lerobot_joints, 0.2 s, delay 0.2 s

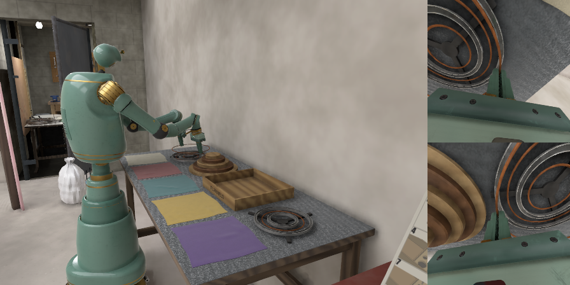R joints 49 4 -32 63 55 -109 58, 589 -125 72, 19 0 -98, -7 100 -1, 3. L joints 40 -9 -10 70 36 -118 57, 566 127 72, 18 2 -98, -8 100 0, 3. Torso joints 381. Base. Camera -234 -1781 540, 47 85 -22, 87 -49 -1
{"right_j1.pos": 49.0, "right_j2.pos": 3.5, "right_j3.pos": -32.4, "right_j4.pos": 62.8, "right_j5.pos": 54.9, "right_j6.pos": -109.3, "right_j7.pos": 58.0, "right_grip.pos": 3, "left_j1.pos": 39.9, "left_j2.pos": -8.7, "left_j3.pos": -10.5, "left_j4.pos": 70.4, "left_j5.pos": 35.6, "left_j6.pos": -118.5, "left_j7.pos": 57.3, "left_grip.pos": 3, "t1.pos": 380.8, "forward.pos": 0.0, "left.pos": 0.0, "turn_left.pos": 0.0}

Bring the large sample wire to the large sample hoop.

{"right_j1.pos": 48.1, "right_j2.pos": 3.4, "right_j3.pos": -34.3, "right_j4.pos": 58.2, "right_j5.pos": 51.7, "right_j6.pos": -101.5, "right_j7.pos": 54.0, "right_grip.pos": 0, "left_j1.pos": 38.8, "left_j2.pos": -6.9, "left_j3.pos": -12.9, "left_j4.pos": 66.4, "left_j5.pos": 33.7, "left_j6.pos": -110.6, "left_j7.pos": 55.1, "left_grip.pos": 0, "t1.pos": 380.8, "forward.pos": 0.0, "left.pos": 0.0, "turn_left.pos": 0.0}
